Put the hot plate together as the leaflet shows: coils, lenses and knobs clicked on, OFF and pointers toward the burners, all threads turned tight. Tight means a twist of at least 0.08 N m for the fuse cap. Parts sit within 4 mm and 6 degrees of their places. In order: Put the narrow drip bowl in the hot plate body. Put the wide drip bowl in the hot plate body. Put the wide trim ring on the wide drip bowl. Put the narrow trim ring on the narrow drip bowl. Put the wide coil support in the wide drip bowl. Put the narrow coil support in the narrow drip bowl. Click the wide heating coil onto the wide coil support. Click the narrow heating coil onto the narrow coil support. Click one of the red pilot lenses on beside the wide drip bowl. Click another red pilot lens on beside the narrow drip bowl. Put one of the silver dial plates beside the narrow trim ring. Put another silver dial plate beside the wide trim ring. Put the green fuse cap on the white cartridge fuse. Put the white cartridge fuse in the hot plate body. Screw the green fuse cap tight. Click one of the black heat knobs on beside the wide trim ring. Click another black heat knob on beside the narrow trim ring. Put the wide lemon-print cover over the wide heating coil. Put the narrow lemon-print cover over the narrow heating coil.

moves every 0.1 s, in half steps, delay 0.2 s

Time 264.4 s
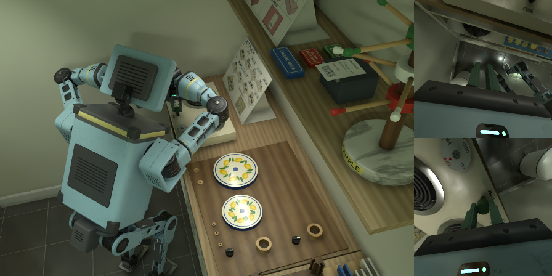C545 R441833633500600500400500501026e493787579 L388831643533594508525500403014e298793659

R500508500
hold
hold
R501504502
hold
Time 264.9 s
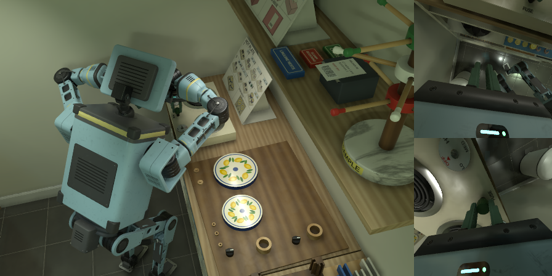C545 R440834633500600501400500501026e493787579 L388831643533594508525500403014e298793659

hold
R499502503
R498502501
R497502499
R498502497
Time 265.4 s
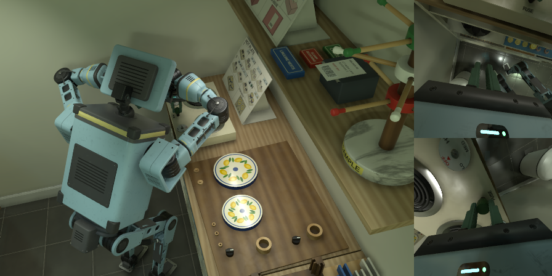C545 R440834633500600500400500501026e493787579 L388831643533594508525500403014e298793659

R501500495
R502500496
R503500498
R504500500
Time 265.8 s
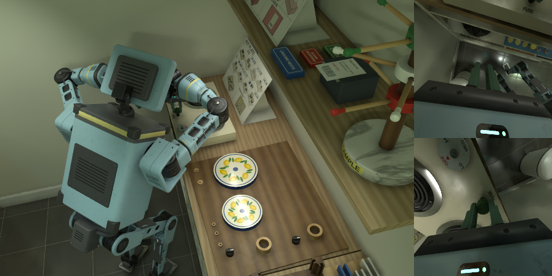C545 R440834633500600501400500501026e493787578 L388831643533594508525500403014e298793659

R504500502 L500500500
R499500503
hold
hold
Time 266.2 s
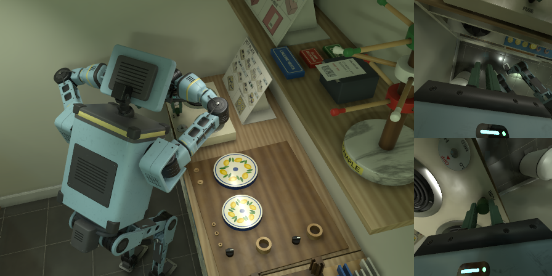C545 R441834634500600500400500501026e493787579 L388831643533594508525500403014e298793659

R501500497
hold
R500502500
R500502500
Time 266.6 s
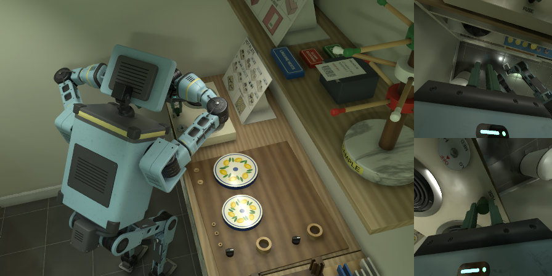C545 R441834633500600500400500501026e493787579 L388831643533594508525500403014e298793659

hold
hold
R500504500
R500508500500508500500
R500508500500544500500e499492498 Le501500502
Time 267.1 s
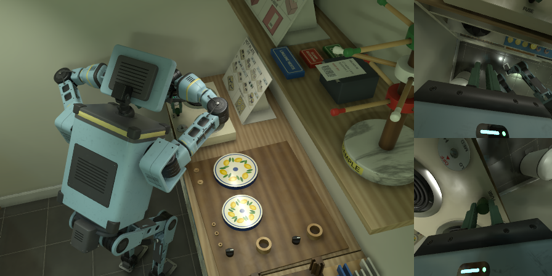C545 R441834633500600500400500501026e493788579 L388831643533594508525500403014e298793659

R499502498500584500500e500484496
R499502498500604500500 Le496496498
R499502498498606501500
R497502499500606500500
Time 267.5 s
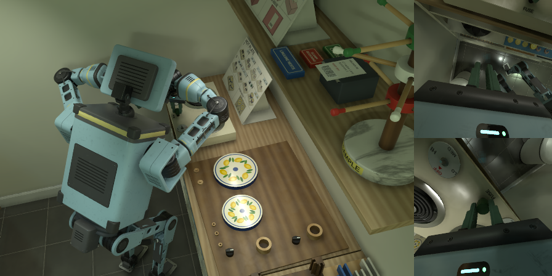C545 R440835634500600500409500541026e493785578 L388831643533594508525500403014e298793659

R497502499500608500500
R497502499499608503500e496482498
R497502499499606503500
R497502499500606500500
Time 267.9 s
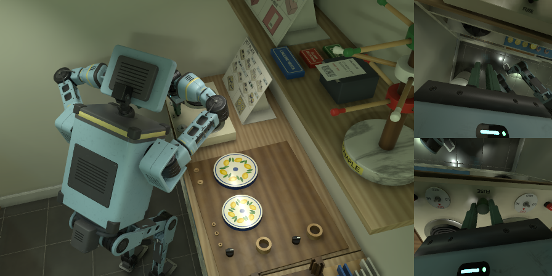C545 R440835634501600500466500594026e492783578 L388831643533594508525500403014e298793659

R498502501499608503500
R498502501499608503500
R497502502501606502500e495478496
R498502501501606502500
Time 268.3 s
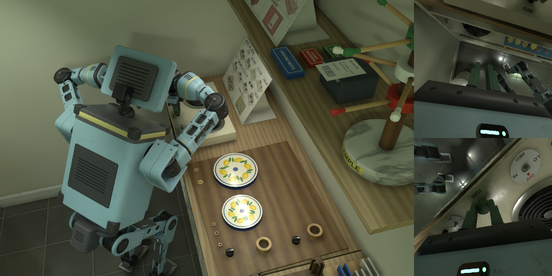C545 R440835634500600500543500590026e491780578 L388831643533594508525500403014e298793659

R498502501501608502500
R499502503501608502500
R499502503501606502500
R499502503501606502500e492476495
